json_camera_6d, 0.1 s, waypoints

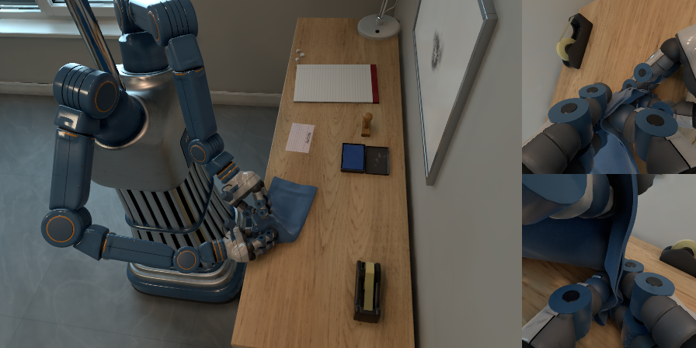R 16 167 1121, 95 -25 19, 30 55 -78, 0, tips 0 -5 116, 17 9 120, -17 8 120. L 2 96 1083, 65 76 5, -70 58 42, 0, tips 0 7 115, 17 -7 119, -17 -7 119. Camera 1811, -9 -62 -78
{"right": {"position": [0.016, 0.167, 1.121], "rotation": [-0.093, -0.800, -0.593, 0.296, 0.546, -0.783], "gripper": 0.000, "thumb": [0.000, -0.005, 0.116], "index": [0.017, 0.009, 0.120], "middle": [-0.017, 0.008, 0.120]}, "left": {"position": [0.002, 0.096, 1.083], "rotation": [-0.288, 0.308, -0.907, -0.700, 0.578, 0.418], "gripper": 0.000, "thumb": [0.000, 0.007, 0.115], "index": [0.017, -0.007, 0.119], "middle": [-0.017, -0.007, 0.119]}}

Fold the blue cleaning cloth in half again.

{"right": {"position": [0.016, 0.166, 1.119], "rotation": [-0.094, -0.800, -0.593, 0.300, 0.545, -0.783], "gripper": 0.000, "thumb": [0.000, 0.007, 0.108], "index": [0.016, 0.000, 0.115], "middle": [-0.015, -0.001, 0.115]}, "left": {"position": [0.002, 0.097, 1.083], "rotation": [-0.287, 0.308, -0.907, -0.700, 0.579, 0.418], "gripper": 0.000, "thumb": [0.000, -0.001, 0.109], "index": [0.015, 0.000, 0.116], "middle": [-0.015, 0.000, 0.115]}}
